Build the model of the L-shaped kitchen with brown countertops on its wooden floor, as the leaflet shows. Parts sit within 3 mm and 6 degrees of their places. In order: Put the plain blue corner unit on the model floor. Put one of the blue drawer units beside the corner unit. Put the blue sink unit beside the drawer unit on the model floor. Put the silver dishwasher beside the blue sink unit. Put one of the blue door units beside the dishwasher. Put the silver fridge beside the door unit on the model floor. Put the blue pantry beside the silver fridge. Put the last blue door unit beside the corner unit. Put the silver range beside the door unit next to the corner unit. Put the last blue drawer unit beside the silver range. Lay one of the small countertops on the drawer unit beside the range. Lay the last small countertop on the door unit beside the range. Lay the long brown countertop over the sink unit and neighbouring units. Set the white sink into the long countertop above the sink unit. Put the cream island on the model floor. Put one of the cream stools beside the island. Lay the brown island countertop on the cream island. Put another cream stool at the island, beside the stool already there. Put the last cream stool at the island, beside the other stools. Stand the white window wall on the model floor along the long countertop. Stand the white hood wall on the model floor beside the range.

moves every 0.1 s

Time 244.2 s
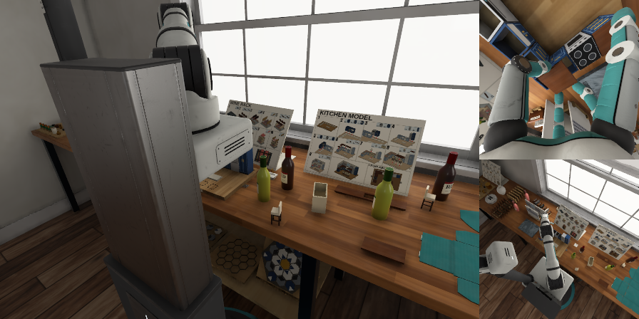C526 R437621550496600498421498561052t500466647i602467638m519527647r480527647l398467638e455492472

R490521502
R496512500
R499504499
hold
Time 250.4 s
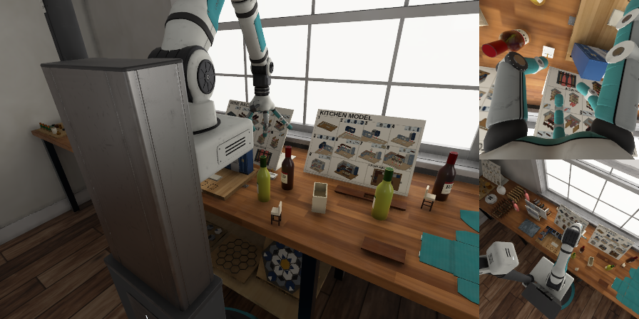C526 R524596504497600499481500598068t500458647i612464630m525534647r475534646l389464631e495457445

R560501469500516499500
R560501469499516499500
R559501470500516499500
R559501470500515498500
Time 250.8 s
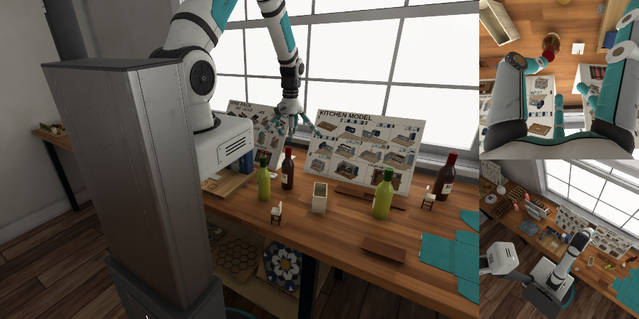C526 R550597492498600500505501600068t500458647i612464630m525534647r475534646l389464631e508458440

R560501469500515498500
R560501469500515499500
R560501469500515499500
R559501470500514499500
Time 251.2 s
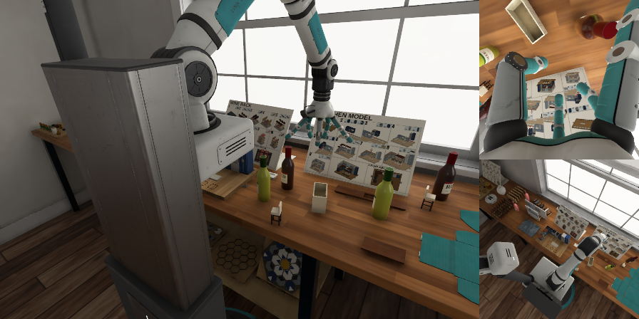C526 R575598479498600500527500596068t500458647i612464630m525534647r475534646l389464631e520462433

R559501470500514499500
R559502470499513499500
R559502470499512499500
R559502470500511499500
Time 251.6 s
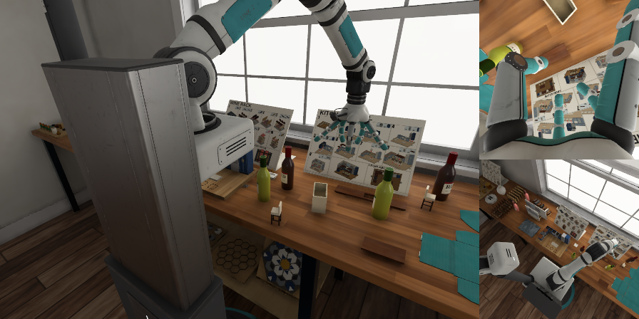C526 R601599466499600500545501589068t500458647i612464630m525534647r475534646l389464631e533470427

R557506471500511499500
R549520475500510499500
R537536481500508499500
R519551490
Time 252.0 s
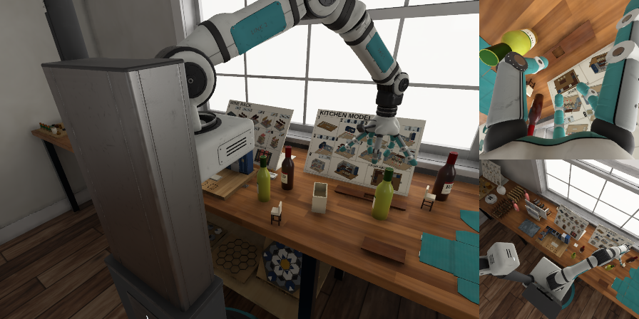C526 R620610456498600500556501583068t500458647i612464630m525534647r475534646l389464631e545485423

R505557497500501498500
R498553500
R497544501
R498534501
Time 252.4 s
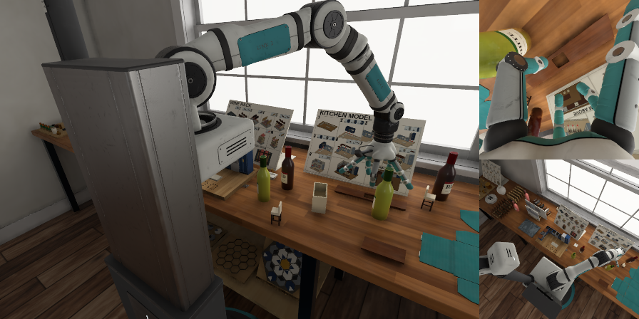C526 R621632456499600500557501582068t500458647i612464630m525534647r475534646l389464631e550501424

R498524500
R499513500
hold
hold
